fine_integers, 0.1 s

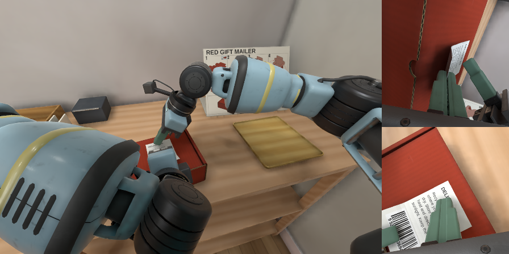R 543 -6 956, 7 52 -85, 99 -14 0, 0. L 459 -15 954, 84 2 -55, 54 7 84, 0. Base. Head -14 39. Camera 217 -21 1259, 75 -19 -63, -25 -97 0
54320,-646,95622,-20515,-17810,-5796,0,45916,-1501,95366,15480,16787,8568,0,0,0,0,-2509,6821

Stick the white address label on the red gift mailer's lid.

54376,-710,94320,-20498,-17797,-5832,10,45922,-1499,95482,15548,16827,8535,1600,2,-3,0,-2507,6828
